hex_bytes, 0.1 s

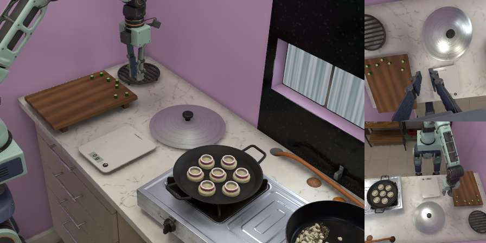R -145 895 1572, 0 100 -1, 71 0 -70, 25. Base. Camera 1101, 1 57 82, 100 -2 0

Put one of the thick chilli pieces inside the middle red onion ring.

8766FE8727F0803797D16800800800
